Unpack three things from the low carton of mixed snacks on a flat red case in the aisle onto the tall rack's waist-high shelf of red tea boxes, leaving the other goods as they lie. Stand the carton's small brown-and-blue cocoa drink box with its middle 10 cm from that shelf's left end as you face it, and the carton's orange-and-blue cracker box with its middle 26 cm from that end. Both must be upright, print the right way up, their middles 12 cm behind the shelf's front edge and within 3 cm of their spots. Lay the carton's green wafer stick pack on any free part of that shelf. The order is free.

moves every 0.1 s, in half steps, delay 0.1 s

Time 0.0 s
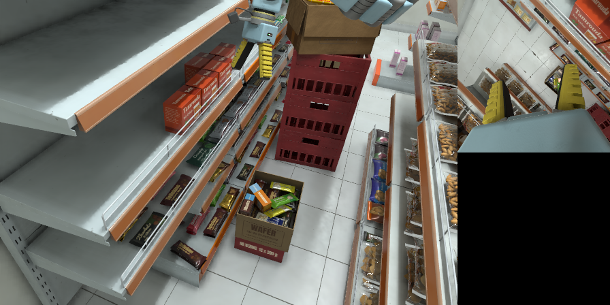C540 R516604460482593469442516580092e583554474

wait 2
R500502500501498502500
R501504502503494501500
R504508502506490501500
R502512503507488503500
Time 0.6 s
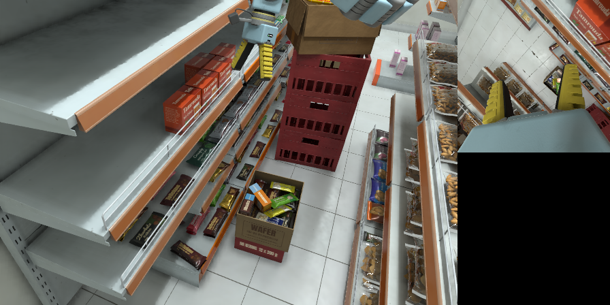C540 R516604461483594470439514578092e583554474

R507516503507484503500
R507518507509480504500
R507522507512478504500e505508497
R509524506515474505500e506508494
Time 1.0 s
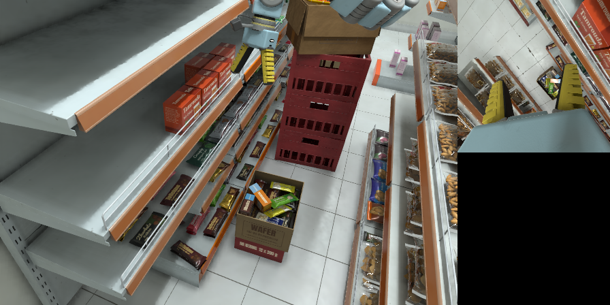C540 R518608462484595474429507570092e584557474

R508526509515470505500e506514499
R510530513516466507500e507518500
R511532514518462506500e509520499
R513534513519458505500e507522500
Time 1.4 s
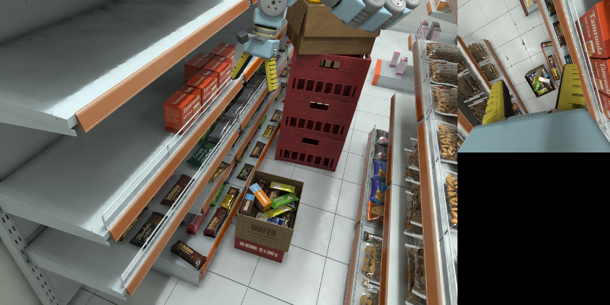C540 R520615464486597481414497551092e585560474

R512536516521456504500e507522500
R516540518522454501500e507522500
R516542523522452501500e510524501
R517540524522448501500
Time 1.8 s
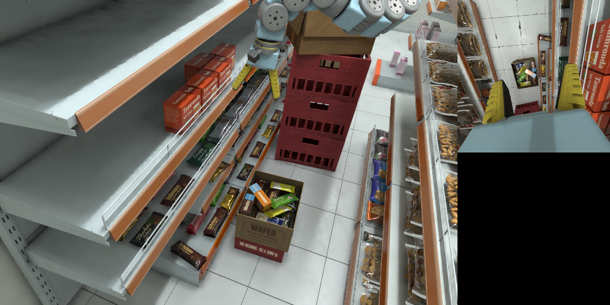C540 R523623468489599493402490517092e586565474

R517540524522446498500
R519544526524444497500
R519544531525442494500e512526504
R521544534525440491500e512524504
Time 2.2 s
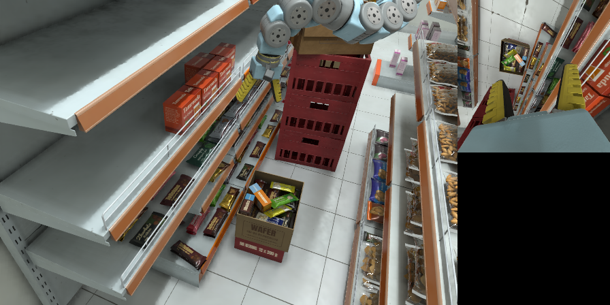C540 R527634475491599508406494467092e589573475

R519542535524438490500e513528506
R520542537523438488500e514530508
R520542540525438487500e514532510
R519540542526436484500e513532513
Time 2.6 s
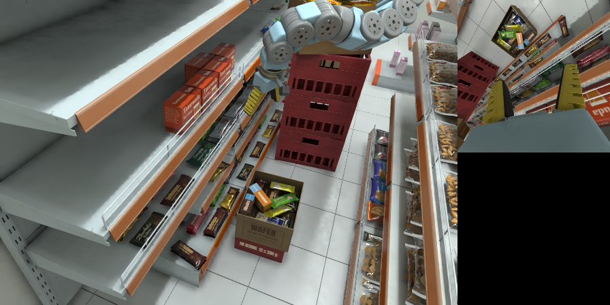C540 R531642482493598521428510431092e592577477

R516538542524436483500e513530513
R516536544525438480500e513530513
R518534545524440478500e512530516
R516532549525440475500e513528518
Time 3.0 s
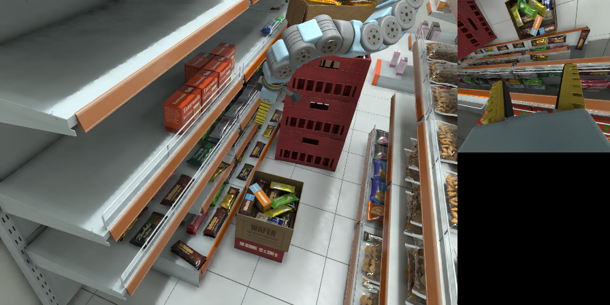C540 R535651492494593536471533410092e594584480

R517530551525440473500e512528516
R516528549524442471500e513528518
R516528549523444469500e514526519
R514524550523446469500e514524519
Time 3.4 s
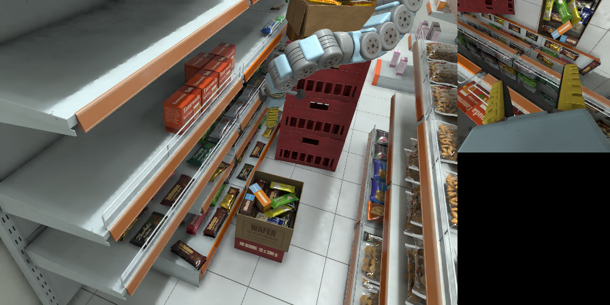C540 R539658503493586550521550416092e597591484

R514522550522448467500e514524519
R516520549522450467500e512524519
R513518548522454467500
R512516546519456467500
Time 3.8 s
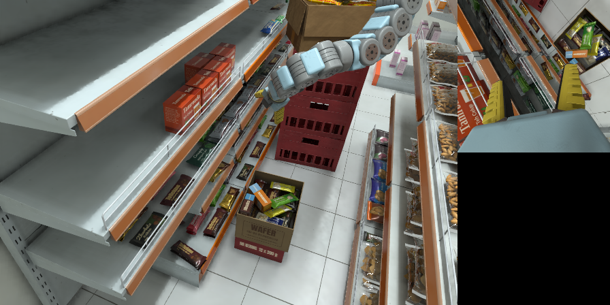C540 R542663514492578562563552443092e600596488

R508514544518458468500
R508512544519462470500
R506510541519466470500
R505508539517468471500
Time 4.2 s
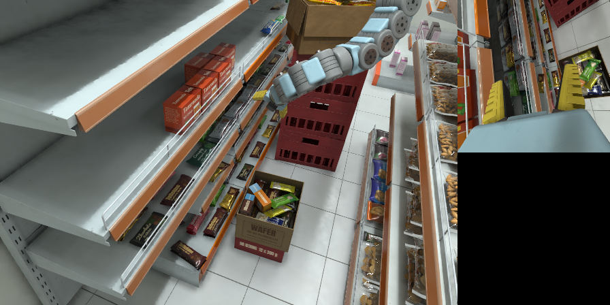C540 R544666524490571570588539473092e602600493

R506506536516470473500
R508506535515474474500
R506504532513476475500
R502502527512480478500
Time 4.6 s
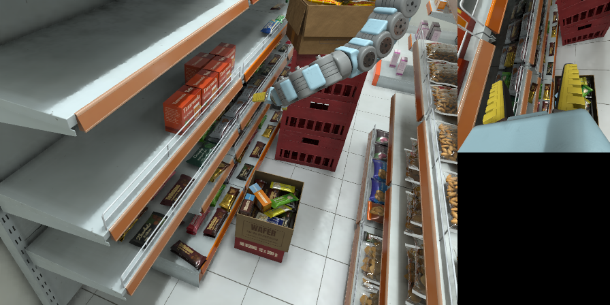C540 R545667532488564576598521498092e603603498

R505502523512482481500e504506502
R501500521511484484500
R502502518508488486500
R501500513505490490500
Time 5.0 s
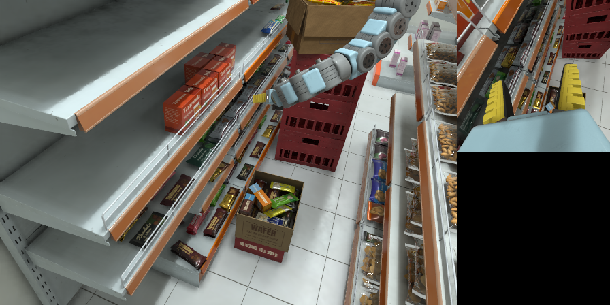C540 R546668537487559580599506512092e604605499

R502500511505494492500
R501500506504496495500
hold
R501500502
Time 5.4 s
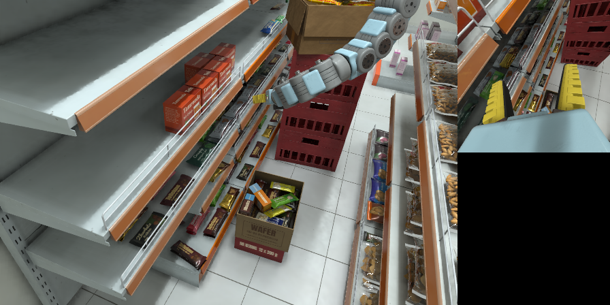C540 R546668539486557581599500517092e604606500

hold
hold
hold
B500502499
B500508495
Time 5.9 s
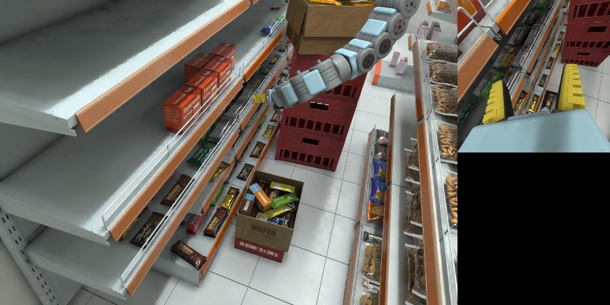C540 R546668540486557581599500517092e605606501

R499500498 B500516489
B500526482
B499535476
B498543471
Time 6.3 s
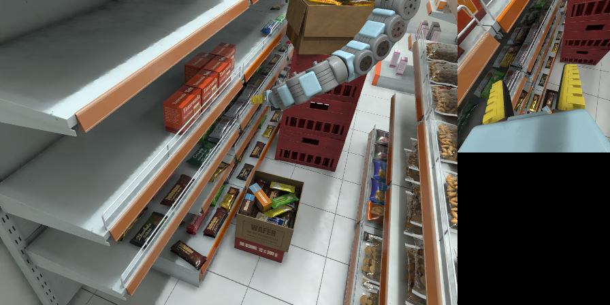C540 R544668537490557581599500513092e601606496

B498550467
B496556463
B493561460
B491564457
